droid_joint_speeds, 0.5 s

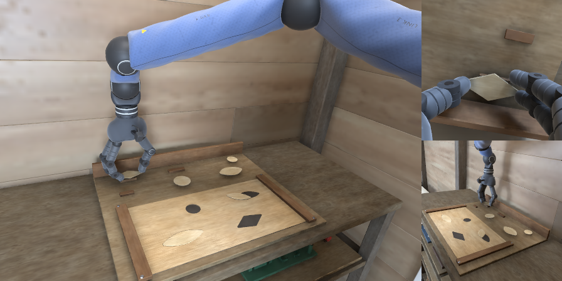R joints 110 -8 -124 68 -62 30 74, 862 200 50, 1 -1 -100, -7 100 -1, 56, tips 0 -40 176, 15 32 177, -15 44 179. Torso joints 618. Camera 125 403 499, 76 -51 -41, -52 -85 9

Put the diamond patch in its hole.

[0.02, 0.00, 0.01, 0.00, -0.02, 0.02, -0.01, 0.73, 0.000, 0.000, 0.000, 0.000, 0.000, 0.000, 0.000, 0.000, 0.000, 0.000]
